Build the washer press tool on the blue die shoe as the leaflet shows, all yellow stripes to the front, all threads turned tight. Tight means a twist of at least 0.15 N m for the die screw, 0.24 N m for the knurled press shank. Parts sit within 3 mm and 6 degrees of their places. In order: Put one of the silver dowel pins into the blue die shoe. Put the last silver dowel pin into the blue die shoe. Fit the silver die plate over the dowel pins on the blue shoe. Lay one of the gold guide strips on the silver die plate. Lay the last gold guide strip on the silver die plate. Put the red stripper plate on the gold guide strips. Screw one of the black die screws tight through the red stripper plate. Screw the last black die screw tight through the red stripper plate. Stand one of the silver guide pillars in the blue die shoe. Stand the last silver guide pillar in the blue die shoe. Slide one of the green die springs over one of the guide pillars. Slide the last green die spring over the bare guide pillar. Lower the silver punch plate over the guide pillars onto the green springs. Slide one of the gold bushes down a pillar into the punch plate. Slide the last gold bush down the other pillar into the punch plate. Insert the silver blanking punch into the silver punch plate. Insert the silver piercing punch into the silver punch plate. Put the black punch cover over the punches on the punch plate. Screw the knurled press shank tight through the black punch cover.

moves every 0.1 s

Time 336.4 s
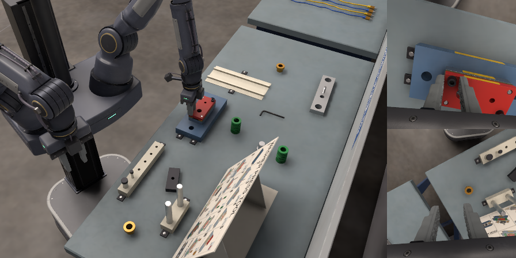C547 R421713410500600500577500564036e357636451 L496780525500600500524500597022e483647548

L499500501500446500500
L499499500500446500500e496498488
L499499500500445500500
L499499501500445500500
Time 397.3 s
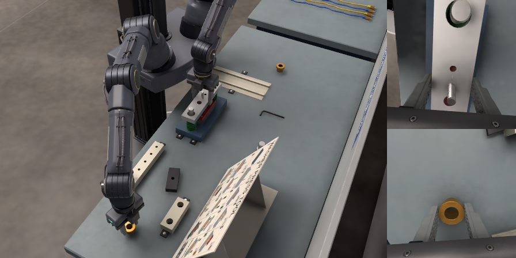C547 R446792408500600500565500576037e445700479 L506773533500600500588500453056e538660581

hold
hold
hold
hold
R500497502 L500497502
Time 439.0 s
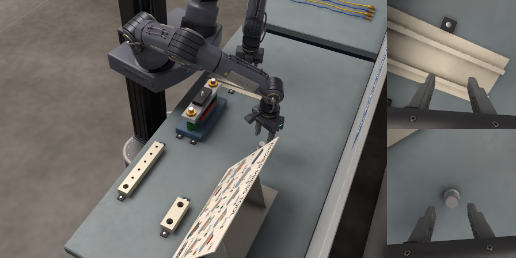C547 R560778489500600501437499577047e492682496 L555782583499600500598501482048e563651613

hold
R499499500
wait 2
R499499501
hold
R499501501
R499509502
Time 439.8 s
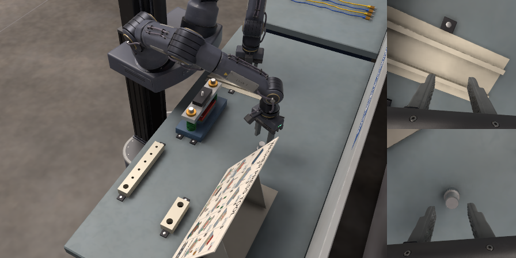C547 R560779489500600500437500577047e492682496 L555782583499600500598501482048e563651613

R499519502
R499528502e506519496
R499532501e507522496
R499528501e507520497
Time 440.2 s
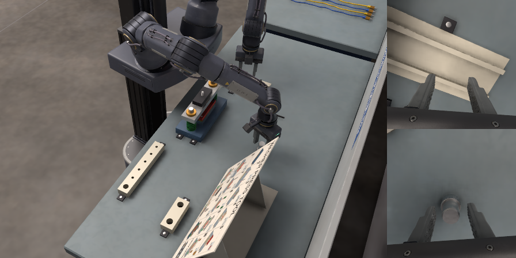C547 R560791489500600501437499577047e494689495 L555782583499600500598501482048e563651613

R500519500499500500460
R500510500499500499460
R499503501500500499460
R499500501500500500500
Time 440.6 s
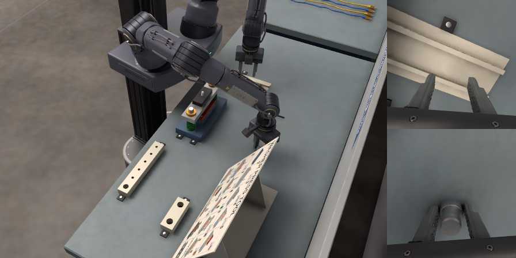C547 R560796489500600500437500577033e496692494 L555782583499600500598501482048e563651613

R500499501500500500461
hold
hold
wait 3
R498491501500499500500
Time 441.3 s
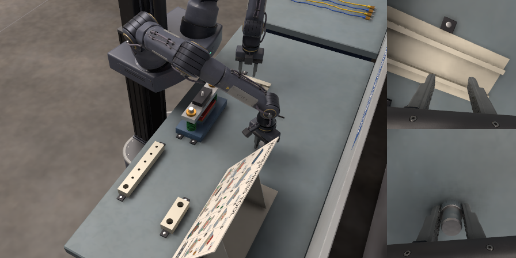C547 R560795489500600500436500577032e496692494 L555782583499600500598501482048e563651613

R495482504500496500500
R486476511500487500500
R476473520500477500500
R469472525500471500500
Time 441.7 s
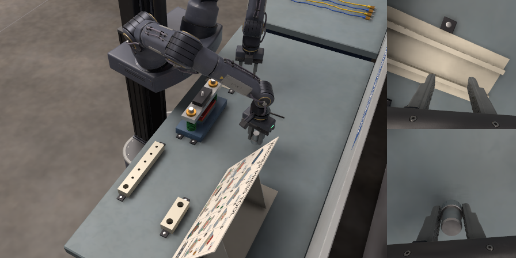C547 R553785495500600500419500559032e490683494 L555782583499600500598501482048e563651613

R465472528500468500500
R465473529500468500500e471475500
R464473530500467501500
R464473529500467501500
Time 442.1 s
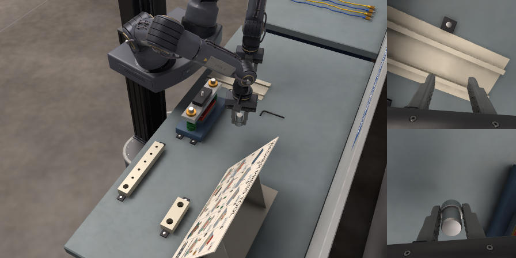C547 R538774507500600500401500514032e477670495 L555782583499600500598501482048e563651613

R464473529501467500500
R464473529501466500500
R465473529500467501500
R464473529500467501500
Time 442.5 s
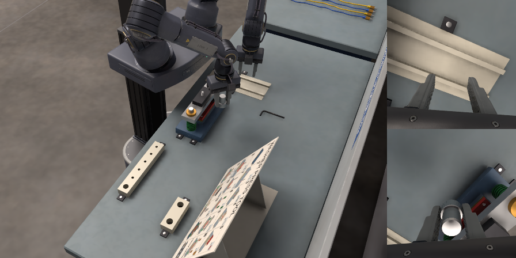C547 R522762520500600500407500463032e463659499 L555782583499600500598501482048e563651613

R465474529500467500500
R467480528501469500500e472485512
R469486526501471501500
R478493518501479501500
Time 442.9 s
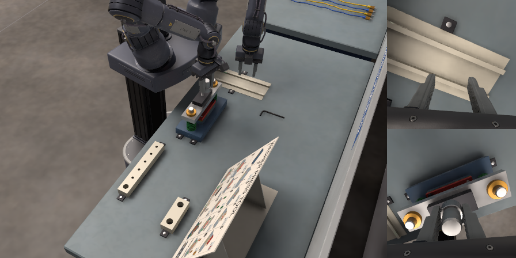C547 R508755531500600500432500426032e451651505 L555782583499600500598501482048e563651613

R486497512500486500500
R494499506
R498499503
hold
hold
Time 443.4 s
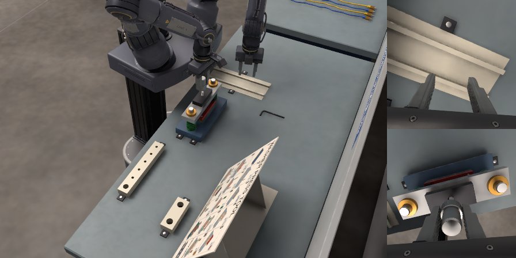C547 R506755533500600500438500421032e449650507 L555782583499600500598501482048e563651613

R500505501
R500511501
R500511500500499500500
R500507500
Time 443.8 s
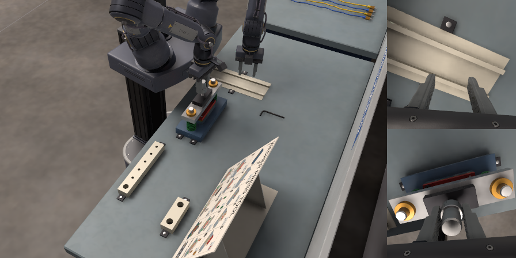C547 R506759533500600500439500421032e452652504 L555782583499600500598501482048e563651613

R499505501500500500500
R499505501
R500506501
R499506501
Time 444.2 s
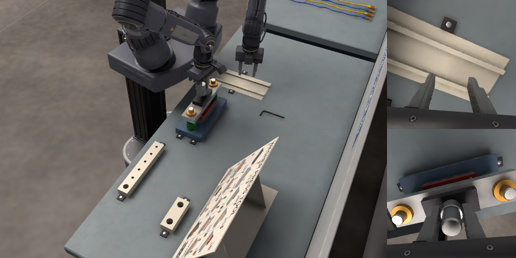C547 R506762533499600500439500421032e454654502 L555782583499600500598501482048e563651613

hold
hold
R499500501500523499500
R499500501500547500500
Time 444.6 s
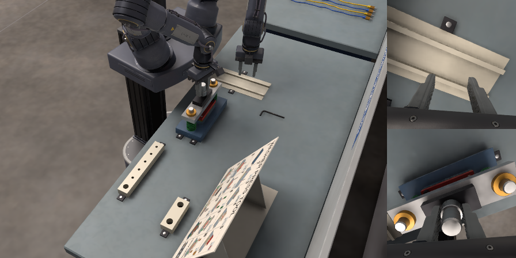C547 R506762533500600500429500430032e454653503 L555782583499600500598501482048e563651613

R499500501500556500500e505492509
R499500501500555500500
R499500501500554500500
R499500501500555500500
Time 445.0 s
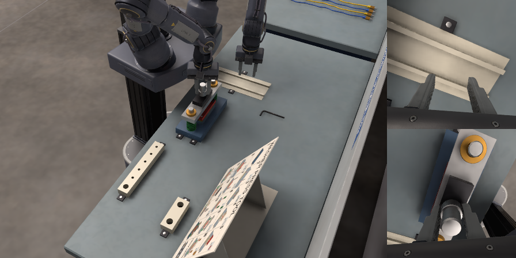C547 R506762533500600500401500517032e456649508 L555782583499600500598501482048e563651613

R499500501500555500500
R499500501500554500500
R499500501500555500500e504496508
R499500501500556500500
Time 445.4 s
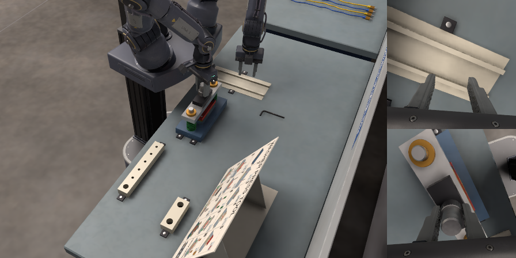C547 R506762533500600500446500584032e458645512 L555782583499600500598501482048e563651613

R499500501500555500500
R499500501500555500500
R499500501500555500500
R499500501500554500500
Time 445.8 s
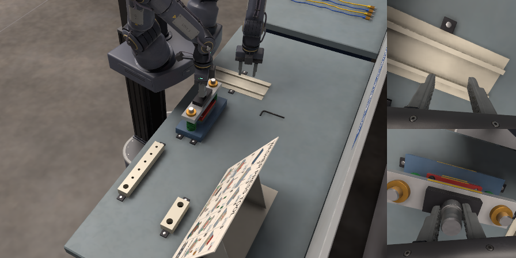C547 R506762533500600500526500596032e460642517 L555782583499600500598501482048e563651613

R499500501500556500500
R499499501500555500500
R499499501500555500500
R499499501500554500500e504497506
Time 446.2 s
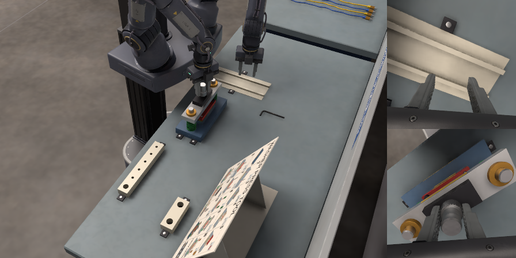C547 R506762533500600500590500545032e462640522 L555782583499600500598501482048e563651613

R499499501500555500500
R499499501500555500500
R499499501500556500500
R499499501500555500500
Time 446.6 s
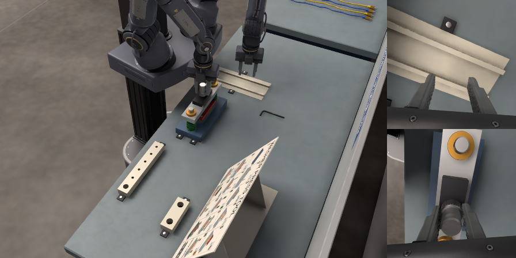C547 R506762533500600500593500463032e464638526 L555782583499600500598501482048e563651613

R499499501500555500500
R499499501500554500500
R499499501500555500500
R499500501500554500510e509495519
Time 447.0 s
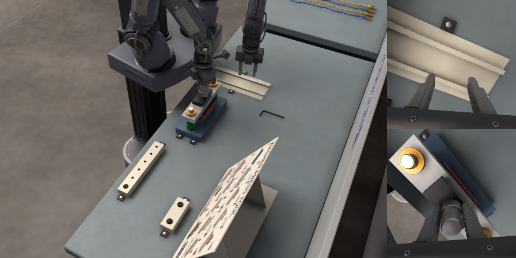C547 R506762533500600500545500411032e467636531 L555782583499600500598501482048e563651613

R499500501500551500500e513494528
R498500502500547500500
R499500501500534500500
R500499500500514500500
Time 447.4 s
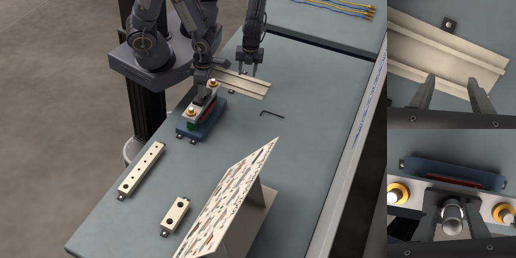C547 R506762533500600500477500403042e473634544 L555782583499600500598501482048e563652613

R500499500500503500500
hold
hold
hold
R499500500500477500500e504499505
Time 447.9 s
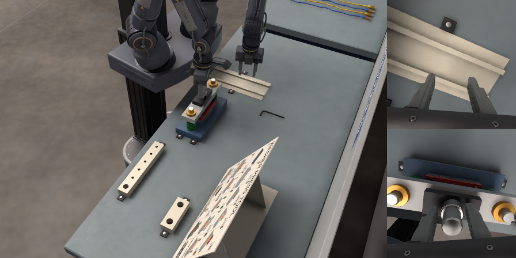C547 R506762533500600500476500403042e473634545 L555782583499600500598501482048e563652613

R499500500500453500500
R499499501500445500500
R499499501500446499500
R499499501500444499500
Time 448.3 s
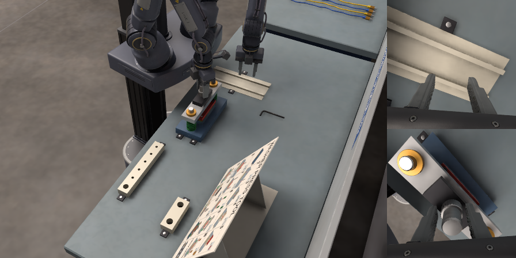C547 R506762533500600500550500414042e472634542 L555782583499600500598501482048e563651613

R499499500500445500500
R499500500500445500500
R500500500500445500500
R500499501500445500500
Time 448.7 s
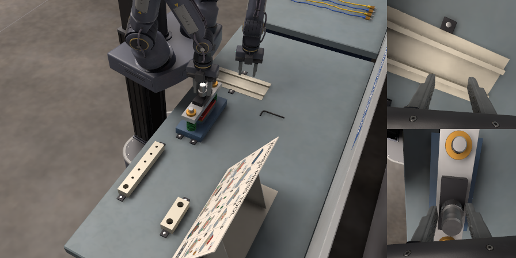C547 R506762533500600500598500480042e468635535 L555782583499600500598501482048e563651613

R499499501500446500500
R499500501500445500500
R499500501500445500500
R499499500500445500500
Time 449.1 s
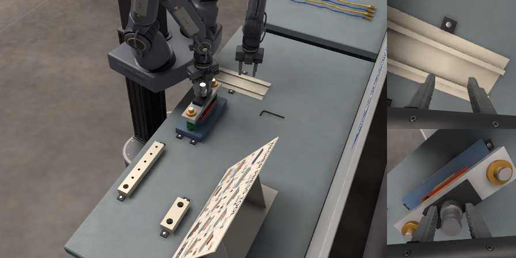C547 R506762533500600500581500559042e466637530 L555782583499600500598501482048e563651613

R499499500500445500500
R500500501500445500500
R500500501500446500500
R500500501500445500500
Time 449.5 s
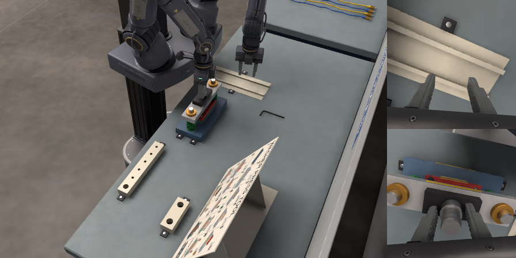C547 R506762533500600500511500599042e464638525 L555782583499600500598501482048e563651613

R499499501500445500500
R499499501500445500500
R499500500500445500500
R499500500500444500500
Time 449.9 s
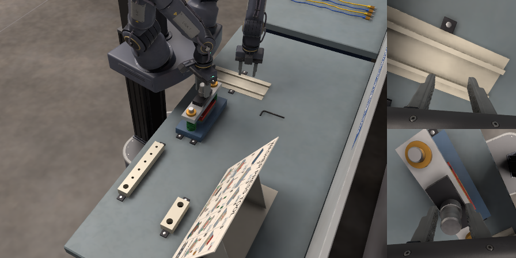C547 R506762533500600500434500575042e462640521 L555782583499600500598501482048e563651613

R499499501500444500500
R499499501500444500500
R499500501500446500500
R500500501500445499500
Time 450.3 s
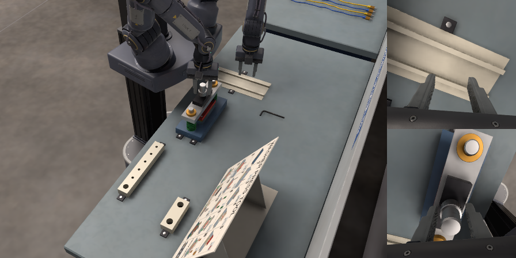C547 R506762533500600500400500500042e460643516 L555782583499600500598501482048e563651613

R500499501500445499460
R499499501500445500500e495509487
R499500500500448500500
R499500500500467500500
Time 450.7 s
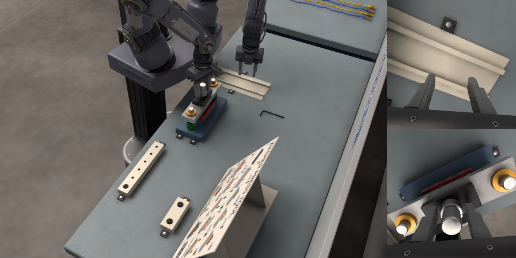C547 R506762533500600500431500428041e458646512 L555782583499600500598501482048e563651613

hold
hold
hold
hold
hold
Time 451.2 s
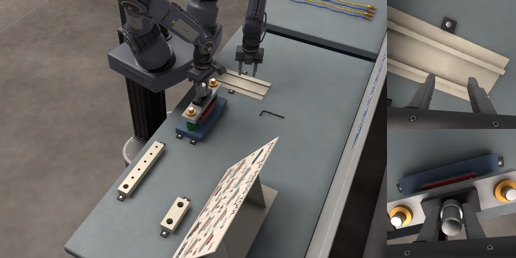C547 R506763533500600500439500421032e457646511 L555782583499600500598501482048e563651613

R499499501500523500500
R499499501500546500500
R499499501500555500500
R499499501500555500500
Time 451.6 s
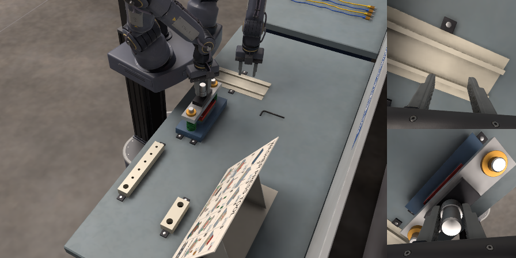C547 R506763533500600500403500475032e459644514 L555782583499600500598501482048e563651613

R499499501500555500500
R499499501500555500500
R499499501500556500500
R499499501500556500500
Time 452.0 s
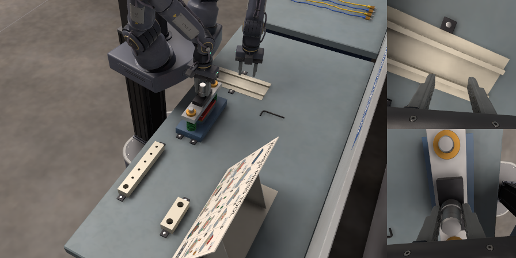C547 R506763533500600500411500546032e461641519 L555782583499600500598501482048e563651613

R499499501500555500500
R499499501500555500500
R499499501500556500500
R499499501500555500500
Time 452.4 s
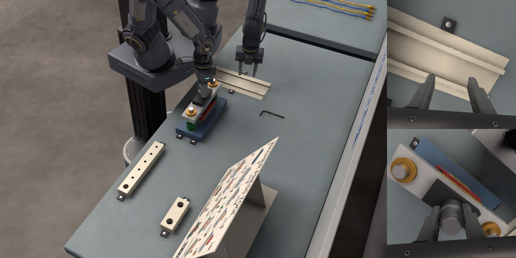C547 R506763533500600500485500599032e463639523 L555782583499600500598501482048e563651613

R499499501500555500500
R499499501501555500500
R499499501501554500500
R499499501500555500500
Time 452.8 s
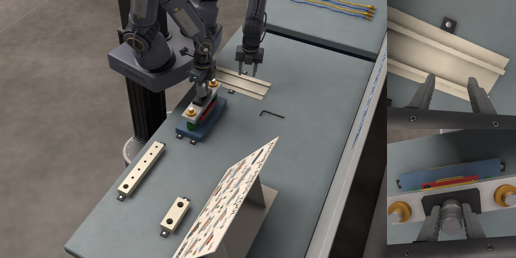C547 R506763533500600500563500578032e465637528 L555782583499600500598501482048e563651613

R499499501500556500500
R499499502500555500500
R499499502500556500500
R499499502500555500500e505497509
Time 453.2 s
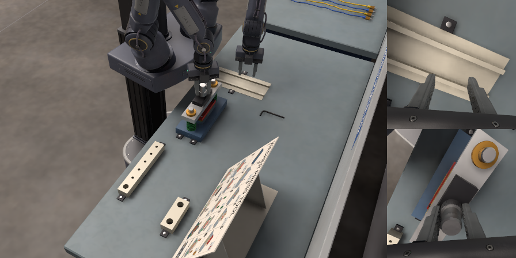C547 R506763533500600500600500504032e468636534 L555782583499600500598501482048e563651613

R499499501500554500500
R499499501500555500500
R499499501500554500500
R499499501500554500500
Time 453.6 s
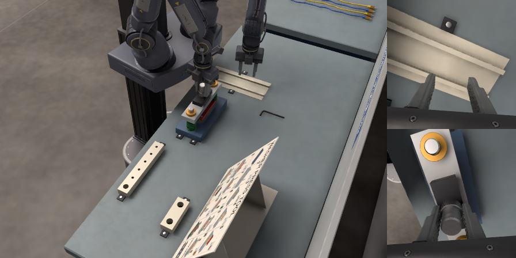C547 R506763533500600500571500429032e471634539 L555782583499600500598501482048e563651613

R499499501500555500500
R499499501500555500510
R499499501500554500500e512499523
R499499501500551500500e516500531
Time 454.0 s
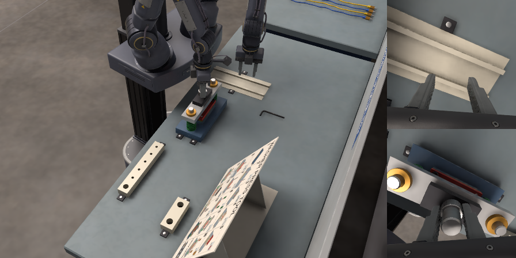C547 R506763533500600500496500400034e475634547 L555782583499600500598501482048e563651613

R500499501500533500500
hold
hold
hold
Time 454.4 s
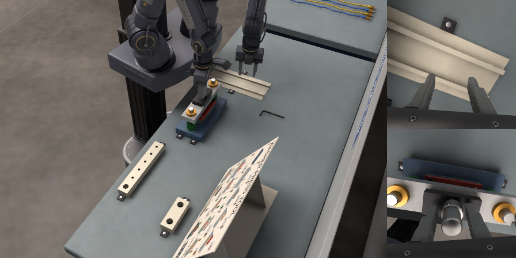C547 R506763533500600500477500403042e478634553 L555782583499600500598501482048e563651613

hold
hold
R499500501500477500500e500500500
R499500501500454500500
R499499501500446500500
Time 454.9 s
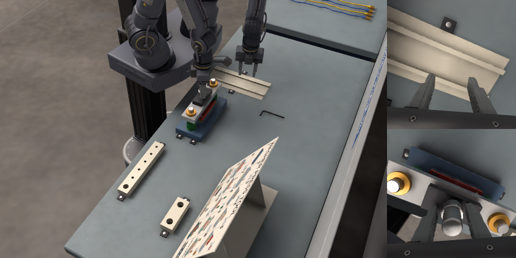C547 R506763533500600500510500401042e477634552 L555782583499600500598501482048e563652613

R499499500500445499500
R499499500500445500500
R499499500500444500500
R499500500500446500500
